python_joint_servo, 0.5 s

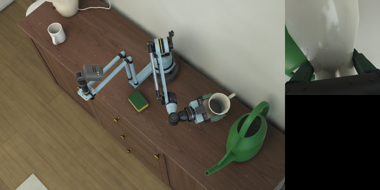R joints 38 32 139 85 101 -72, 407 -53 215, 45 89 -9, -83 45 32, 89. Camera 898 -763 1909, -40 27 -87, 71 70 -11
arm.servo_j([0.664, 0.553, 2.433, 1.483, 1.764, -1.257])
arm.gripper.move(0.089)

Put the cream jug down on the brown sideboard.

arm.servo_j([0.744, 0.564, 2.669, 1.511, 1.706, -1.519])
arm.gripper.move(0.079)
